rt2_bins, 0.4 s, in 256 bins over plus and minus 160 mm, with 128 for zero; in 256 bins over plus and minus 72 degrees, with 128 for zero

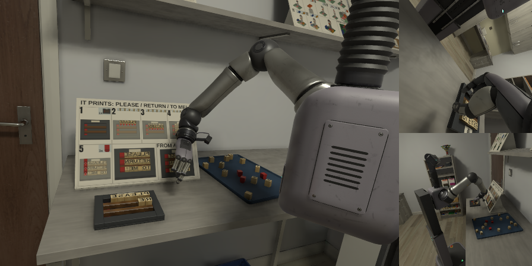R 437 -130 75, 18 19 -97, -62 79 4, 15, tips 13 20 104, 13 59 105, 6 37 59, -8 34 53. Base. Camera 74 439 379, 46 -86 -23, -86 -49 10

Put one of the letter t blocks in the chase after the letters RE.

0 115 37 137 125 133 104 207 128 128 128 128 128 128 128 128 129 128 128 129 128 128 128
